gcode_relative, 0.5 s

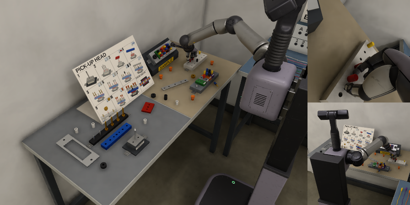R 561 -382 889, 0 0 -100, -9 -100 0, 9, tips 12 23 104, 13 54 106, 5 36 62, -9 34 55. Base. Camera -48 1015 1833, 40 -64 -65, -85 -53 0

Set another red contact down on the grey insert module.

G91 G1 X-0.1 Y-1.1 Z0.1 A0.0 B0.0 C0.0 S0.0
M100 (thumb) 0.0 6.5 0.0
M100 (index) 1.2 -10.7 -0.8
